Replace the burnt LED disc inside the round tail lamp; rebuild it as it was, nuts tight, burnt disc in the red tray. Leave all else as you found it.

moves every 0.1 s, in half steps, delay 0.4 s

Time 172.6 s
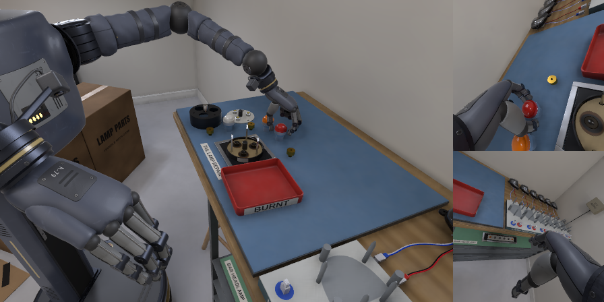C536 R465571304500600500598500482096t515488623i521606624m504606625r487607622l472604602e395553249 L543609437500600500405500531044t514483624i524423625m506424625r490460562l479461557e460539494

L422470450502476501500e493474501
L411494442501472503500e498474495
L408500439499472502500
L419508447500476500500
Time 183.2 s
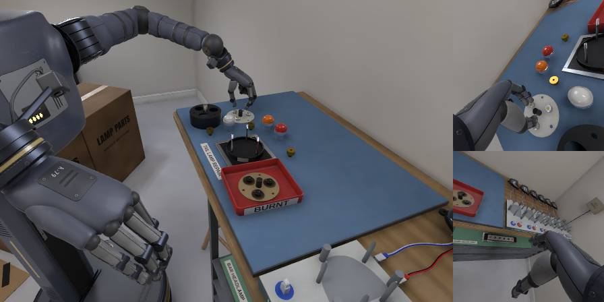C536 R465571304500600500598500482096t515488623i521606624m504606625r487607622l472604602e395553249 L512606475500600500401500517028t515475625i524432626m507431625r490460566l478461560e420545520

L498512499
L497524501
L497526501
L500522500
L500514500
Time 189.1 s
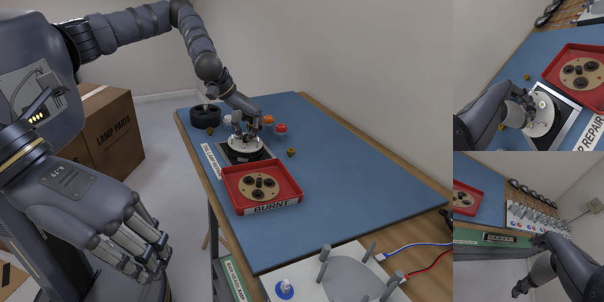C536 R465571304500600500598500482096t515488623i521606624m504606625r487607622l472604602e395553249 L513605418500600500400500505006t514464624i524444625m505441625r490457556l478458551e461534493

L497502501
hold
hold
Lt500489497i498504499m501507497
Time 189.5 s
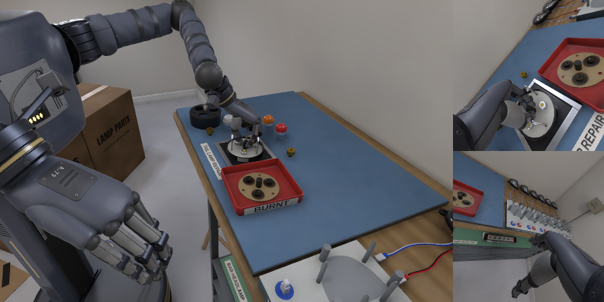C536 R465571304500600500598500482096t515488623i521606624m504606625r487607622l472604602e395553249 L513610418500600500400500505006t514464624i524445625m505441625r490457556l478458551e462536492

Lt500495499i499502500m500504499
L500500500500502500500t500499500i500501500m499500500
Lt500501500i501499500m499499500
Lt500502499i500497499m500497499
Lt500503499i500496499m500496499
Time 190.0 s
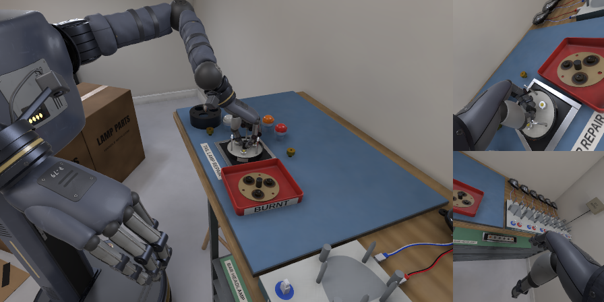C536 R465571304500600500598500482096t515488623i521606624m504606625r487607622l472604602e395553249 L513610418500600500400500505007t514464624i524444625m506441625r490457556l478458551e462536492

Lt500508500i500490500m500492500r500501502l500501501
Lm501494501r500502506l500502504
Lr500501505
Lt501504500i499495500m501497500r500501503l501501507
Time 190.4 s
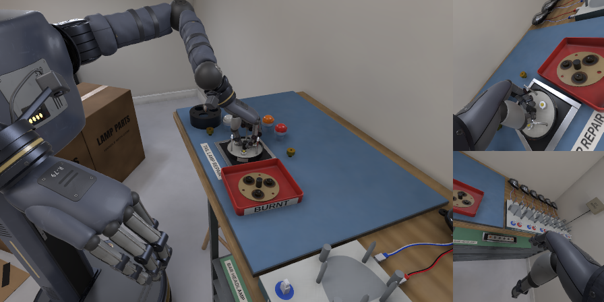C536 R465571304500600500598500482096t515488623i521606624m504606625r487607622l472604602e395553249 L513610418500600500400500506011t514467624i525443625m505439625r490457556l478458551e462536492

Lt501509500i499490500m500491500r500500502l501501504
L500496500r500500502l501500504
L500482500m500493500r500500502
L504462505r500500502l500500501
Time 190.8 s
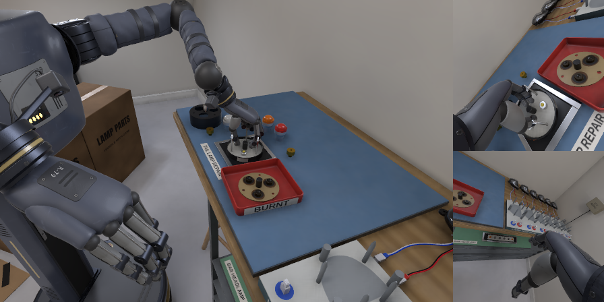C536 R465571304500600500598500482096t515488623i521606624m504606625r487607622l472604602e395553249 L513610418500600500400500506026t514474624i525433625m506432625r490459560l478460554e462536492

L520438513500506500500t500501500r500500502
L539430525500510500500r500500502
L565450543500516500500
L586480556500520500500e487494511
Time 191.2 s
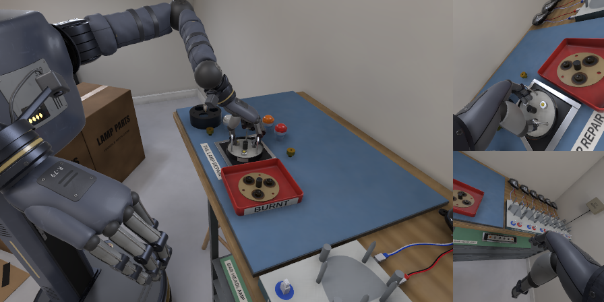C536 R465571304500600500598500482096t515488623i521606624m504606625r487607622l472604602e395553249 L513608418500600500400500506043t515482624i524424625m506424625r490459563l479461559e461536492

L595498561500522500500
L590502556500522500500
L573512547500518500500
L552518534501512498500
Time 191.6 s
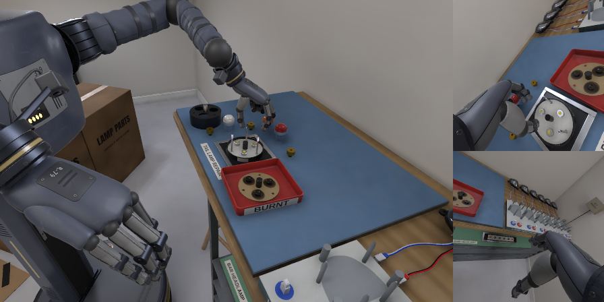C536 R465571304500600500598500482096t515488623i521606624m504606625r487607622l472604602e395553249 L521596423500600500401500513045t515483624i524423625m506423625r490459565l479461560e457532496

L527516518501506498500
L506510505
L498504499
hold
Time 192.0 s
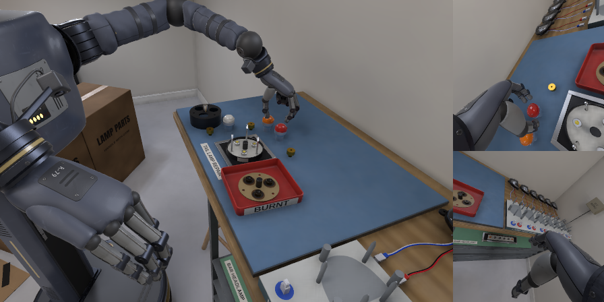C536 R465571304500600500598500482096t515488623i521606624m504606625r487607622l472604602e395553249 L540596435499600500404499528045t515483624i524423625m506423625r490459566l479461560e458534496

L500500500
hold
L500502500
L498514499
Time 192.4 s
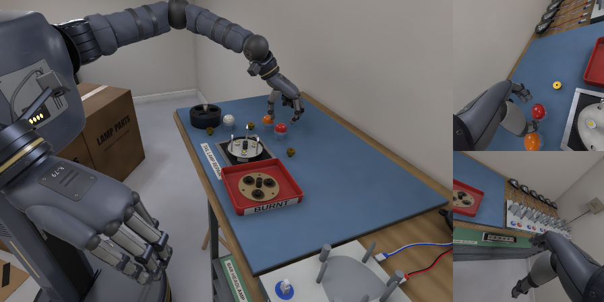C536 R465571304500600500598500482096t515488623i521606624m504606625r487607622l472604602e395553249 L543599437500600500405500530045t515483624i524423625m506423625r490459566l479461560e459535495

L496526498
L496534498
L498536499
L500532500e505504496
L500522500
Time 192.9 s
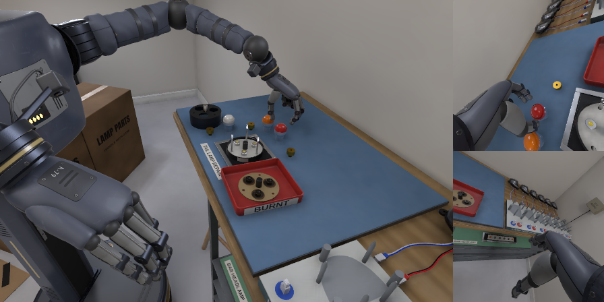C536 R465571304500600500598500482096t515488623i521606624m504606625r487607622l472604602e395553249 L543600437500600500405500530045t515483624i524423625m506423625r490459566l479461560e459536495

L500512500
L500508500
L500504500
hold
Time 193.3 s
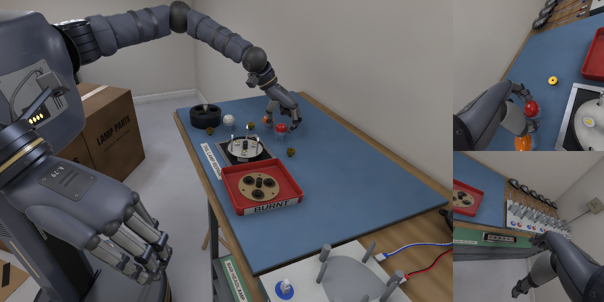C536 R465571304500600500598500482096t515488623i521606624m504606625r487607622l472604602e395553249 L543608437499600500405499530045t515483624i524423625m506423625r490459566l479461560e460538494

hold
Lt500499500
Lt500495500i500504500m500505500
hold
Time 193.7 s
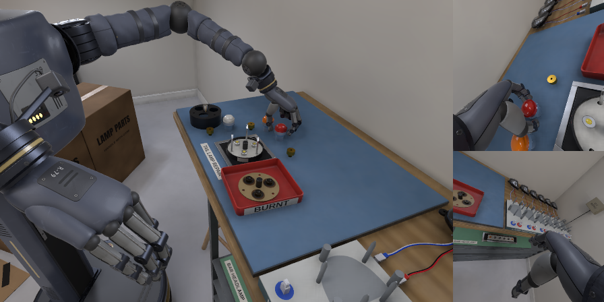C536 R465571304500600500598500482096t515488623i521606624m504606625r487607622l472604602e395553249 L543609437500600500405500530045t515483624i524423625m506423625r490459566l479461560e460538494

L500500500500498500500t500496500i500504500m500505500
Lt500496500i500504500m500505500
Li500504500
Lt500501500i500499500m501500500
L500498500t500496499i500501499m500501499l500500499
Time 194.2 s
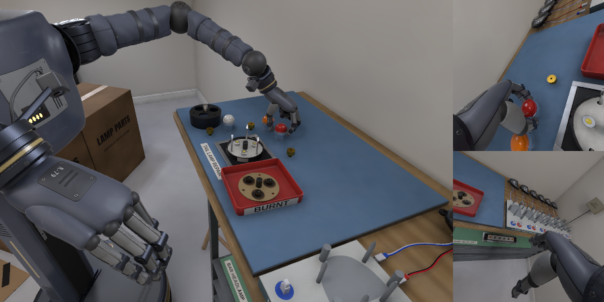C536 R465571304500600500598500482096t515488623i521606624m504606625r487607622l472604602e395553249 L543609437500600500405500530037t515479624i524427625m506427625r490459566l479461560e460538494

L500492500t500491498i500503499m500503499r500500497l500500498
L500480500t501488498i499505500m500505499l501500497
L496448498t501490498i499505500r500500497l501499497
L490418493t501490498i499506499m500506498r500500497
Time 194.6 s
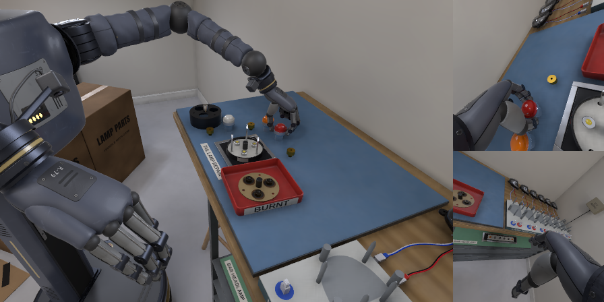C536 R465571304500600500598500482096t515488623i521606624m504606625r487607622l472604602e395553249 L543609437500600500404500529035t515479624i524428625m506429625r490459566l479461560e460538494

L475404483r500500497l501500498
L458410472r500500497l500500498e484464510
L437438456500502500500r500500497l500500498e484470510
L422472446e487478507
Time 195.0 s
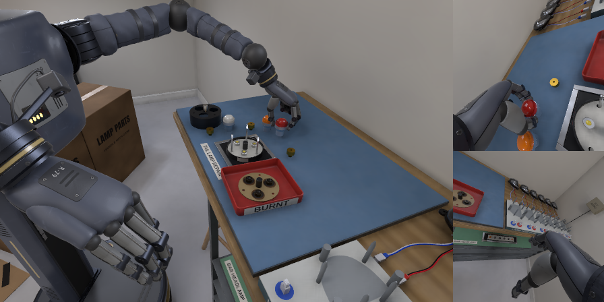C536 R465571304500600500598500482096t515488623i521606624m504606625r487607622l472604602e395553249 L542602436500600500404500529032t515476624i524428626m507429625r490459562l479460556e460537494

L422504446r500499498l500499498
L433524451
L458538472
L487538491r499499499l500499499
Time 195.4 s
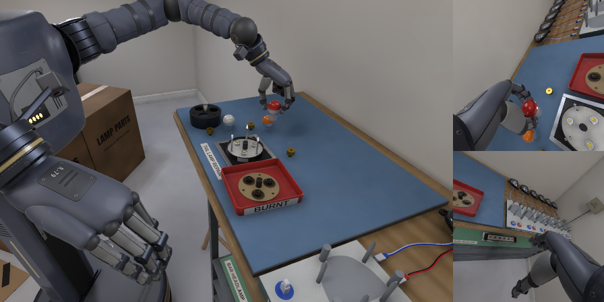C536 R465571304500600500598500482096t515488623i521606624m504606625r487607622l472604602e395553249 L532586429500600500405500530032t515477624i523429625m506430625r490459559l479460554e456530497

L500526500
L502512501
L500504500r500499499
hold
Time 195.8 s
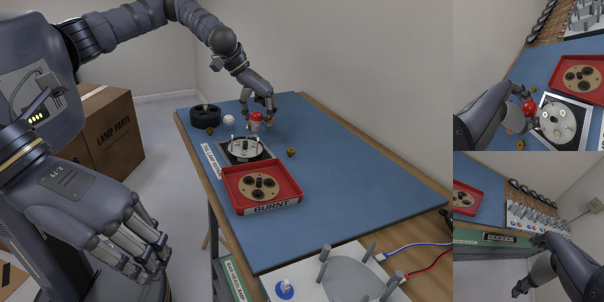C536 R465571304500600500598500482096t515488623i521606624m504606625r487607622l472604602e395553249 L520591421500600500405500530032t515477624i523429625m506430625r491459557l479459552e456530497

hold
hold
L501514503
L501528503
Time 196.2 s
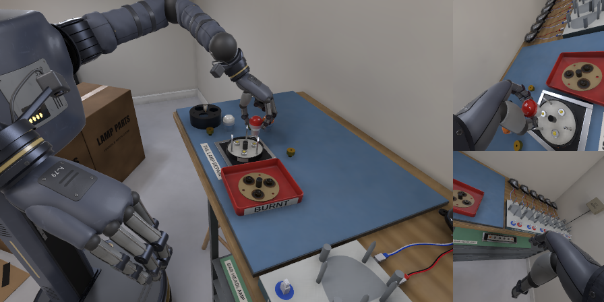C536 R465571304500600500598500482096t515488623i521606624m504606625r487607622l472604602e395553249 L520594421500600500405500530032t515477624i523429625m506430625r490458556l478458551e456531497

L501534503
L500534500
L500534500e504504497
L500530500e504502497
L501520498e503504499
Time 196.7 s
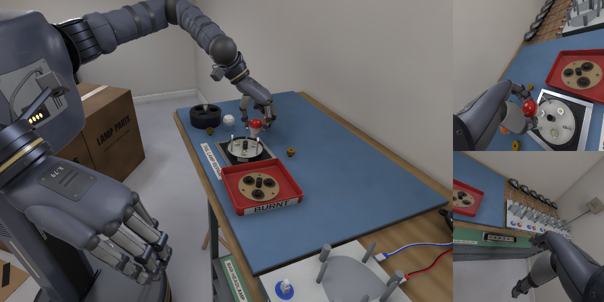C536 R465571304500600500598500482096t515488623i521606624m504606625r487607622l472604602e395553249 L520597421500600500405500530032t515477624i523429625m506430625r490457556l478458551e456533497

L498512499e504508497
hold
hold
L500500500
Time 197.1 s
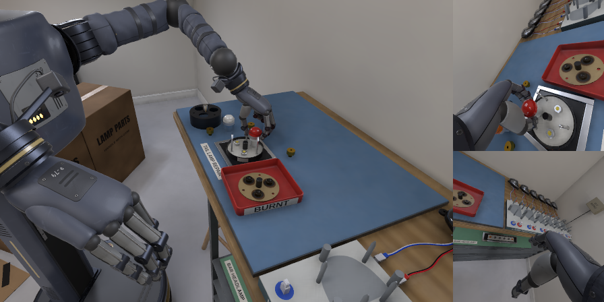C536 R465571304500600500598500482096t515488623i521606624m504606625r487607622l472604602e395553249 L520604421500600500405500530032t515477624i523429625m506430625r490457556l478458551e457534496

hold
Lt501492498i500504499m500504499
L500500500500502500500t500497500i500501500m500501500
Lt500501500i500499500m500499500
Lt500502500i500498500m500498500
Lt500503500i500497500m500497500
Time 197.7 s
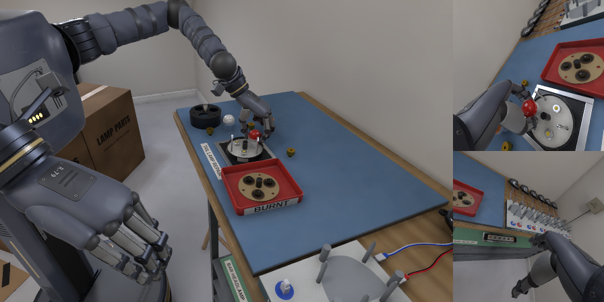C536 R465571304500600500598500482096t515488623i521606624m504606625r487607622l472604602e395553249 L520606421500600500405500530032t515477624i523429625m506430625r490457556l478458551e458535496

Lt500503500i500496500m500496500
Lt500503500i500498500r500501502l500501501
Li500499500m500498500r500503503l500502504
L500496500m500499500r500502506l500501503
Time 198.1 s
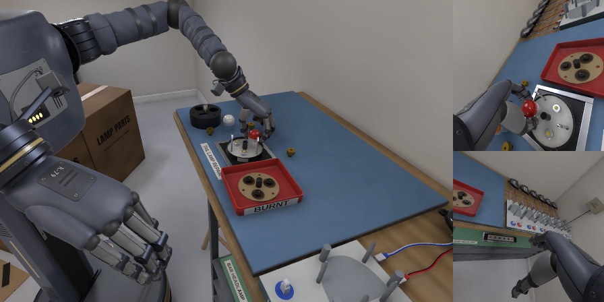C536 R465571304500600500598500482096t515488623i521606624m504606625r487607622l472604602e395553249 L520606421500600500405500531036t515479624i524428625m506428625r490457556l478458551e458535496

L500488500i500499500r500501504l501501506
L500462500t500501500
L500442504500504500500r500500502
L511448526502524501500r500500502e474472520
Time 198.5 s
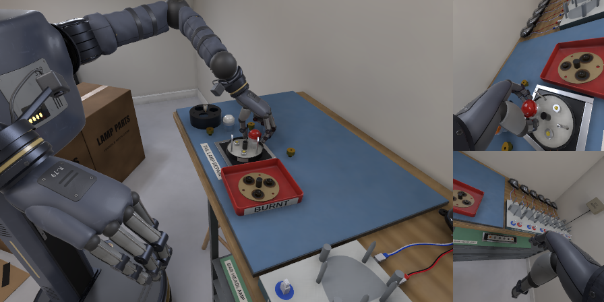C536 R465571304500600500598500482096t515488623i521606624m504606625r487607622l472604602e395553249 L520606421500600500405500531042t515482624i524424625m507425625r490459558l478460553e458535496

L523464550499544502500r500500502l500500501
L532478564499552502500r500500502
L533490567500554500500r500500502
L532498564501556498500
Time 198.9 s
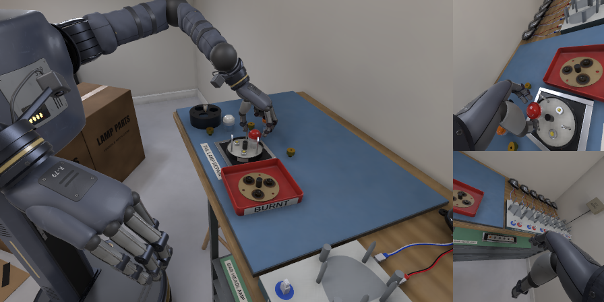C536 R465571304500600500598500482096t515488623i521606624m504606625r487607622l472604602e395553249 L520599421500600500405500532044t515482624i524424625m507424625r490460562l479461558e456533497

L533502562501558498500e503538504
L535508568500562500500e518550491
L534516569500562500500e525548482
L522522548498544499500
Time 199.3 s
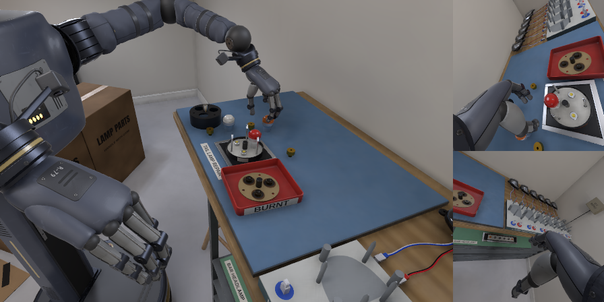C536 R465571304500600500598500482096t515488623i521606624m504606625r487607622l472604602e395553249 L526593433499600501422499563044t515483624i524424625m507424625r490460565l478461559e451533503

L509526521499522497500
L502518505
L500508500
hold
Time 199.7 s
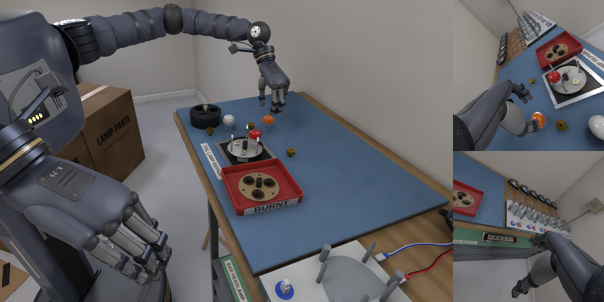C536 R465571304500600500598500482096t515488623i521606624m504606625r487607622l472604602e395553249 L533595448499600501456499590044t515483624i524424625m507424625r490460566l478461559e453542501

hold
hold
hold
L497512501
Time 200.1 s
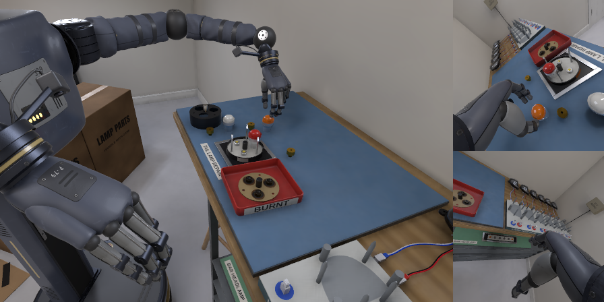C536 R465571304500600500598500482096t515488623i521606624m504606625r487607622l472604602e395553249 L535599450500600500465500594044t515483624i524424625m507424625r490460566l478461559e455545500

L497526501
L499536502
L502536501
L500530500
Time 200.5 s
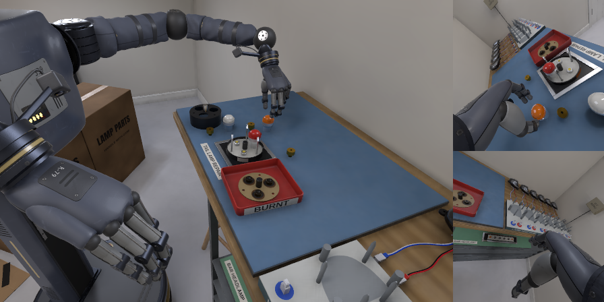C536 R465571304500600500598500482096t515488623i521606624m504606625r487607622l472604602e395553249 L535599450500600500465500594044t515483624i524424625m507424625r490460566l478461559e455545500

L498522499
L498514499
L500508500
L500504500
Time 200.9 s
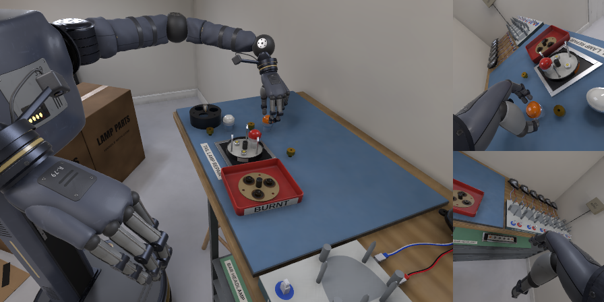C536 R465571304500600500598500482096t515488623i521606624m504606625r487607622l472604602e395553249 L535606451500600500465500594044t515483624i524424625m507424625r490460566l478461559e455547500

hold
hold
hold
Lt500495500i500505500m500505500
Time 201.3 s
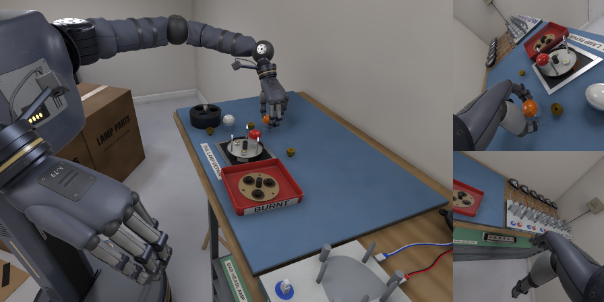C536 R465571304500600500598500482096t515488623i521606624m504606625r487607622l472604602e395553249 L534609451501600500465500594044t515483624i524424625m507424625r490460566l478461559e455549499

hold
Li500505500m500505500
Lt500496500i500505500m500505500
Lt500501500i500505500m500505500
Lt500498500i500501500m500501500
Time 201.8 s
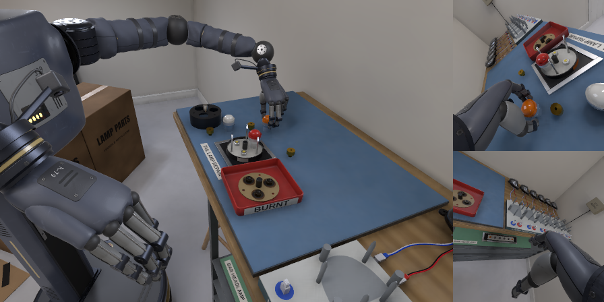C536 R465571304500600500598500482096t515488623i521606624m504606625r487607622l472604602e395553249 L534609451500600500465500594039t515480624i524426625m507427625r490460566l478461559e455549499

Lt501492499i499501499m500501499r500500499l500500499
L500500500500498500500t501486497i499502499m500502498r500500497l501500497
L500498500t501488498i499504499m500504498
L500492500i500507499m499506498r500500497l501499497
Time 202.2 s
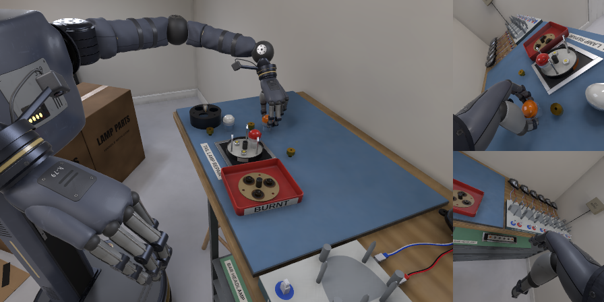C536 R465571304500600500598500482096t515488623i521606624m504606625r487607622l472604602e395553249 L534609451500600500465500594035t515480624i524431626m507431626r490460566l478461559e455549499

L500480500t500490498r500500497
L497450496l500500498
Re500498500 L489420490i499506499r500500497l500500498e495466506
L474408475e490460511
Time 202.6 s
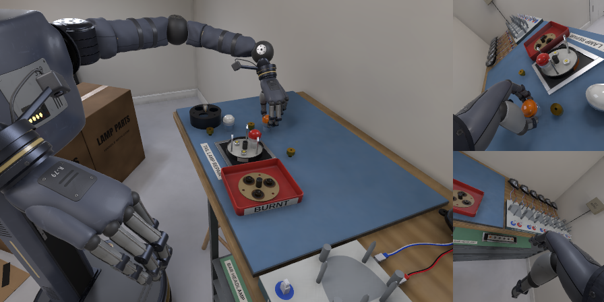C536 R465571304500600500598500482096t515488623i521606624m504606625r487607622l472604602e395553249 L534609451500600500464500593033t516477624i524429625m507430625r490460563l479461557e455549500

L458414460499502502500r500499497l500499498
L440438442
L430464430
L425484423r499499499l500499498
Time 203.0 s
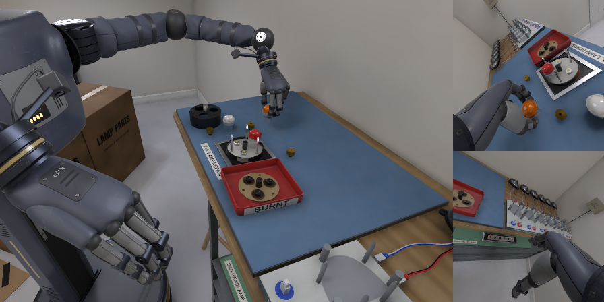C536 R465571304500600500598500482096t515488623i521606624m504606625r487607622l472604602e395553249 L533597449501600500464500593032t515477624i524430625m506430625r490460559l479460554e454545501

L424498424e489490508
L435520435
L449538451r500498499
L473540474
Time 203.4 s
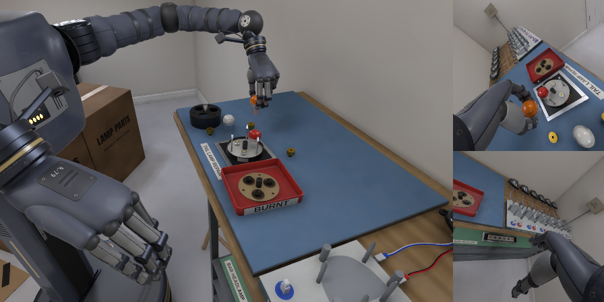C536 R465571304500600500598500482096t515488623i521606624m504606625r487607622l472604602e395553249 L520586436500600500465500594032t515477624i524430625m506430625r490459557l479459552e450540504

L492530494
L500518500
L500510500
hold
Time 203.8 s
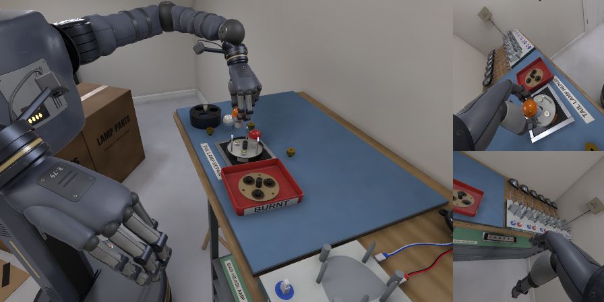C536 R465571304500600500598500482096t515488623i521606624m504606625r487607622l472604602e394553249 L507590423500600500465500594032t515477624i524430625m506430625r490458556l478458551e448540505

hold
hold
L502500501
L504504502
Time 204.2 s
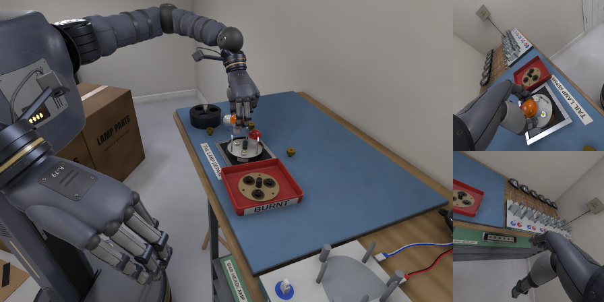C536 R465571304500600500598500482096t515488623i521606624m504606625r487607622l472604602e394553249 L507594423500600500465500594032t515477624i524430625m506430625r490457556l478458551e448541505

L502516501
L500526500
L500534500
L500536500
L500532500
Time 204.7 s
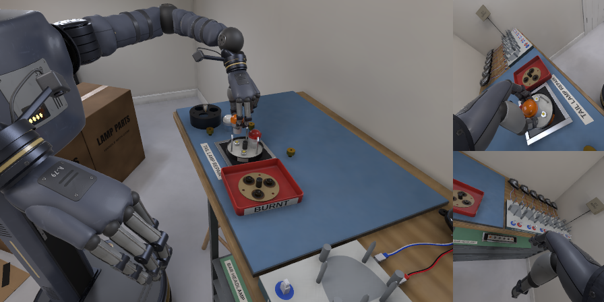C536 R465571304500600500598500482096t515488623i521606624m504606625r487607622l472604602e394553249 L507594423500600500465500594032t515477624i524430625m506430625r490457556l478458551e448541505

L500528500
L500520500
L500512500
hold
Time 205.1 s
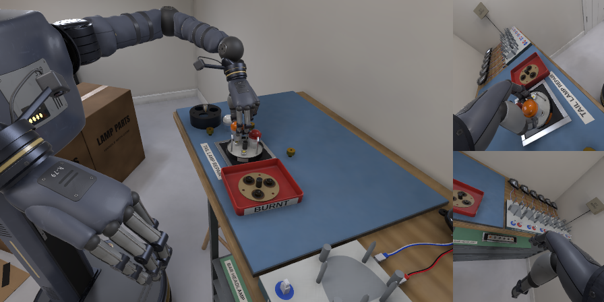C536 R465571304500600500598500482096t515488623i521606624m504606625r487607622l472604602e394553249 L507601423500600500465500594032t515477624i524430625m506430625r490457556l478458551e449544505

Lt500489498
Lm501505500
hold
Lt500492498i499505499m500504499
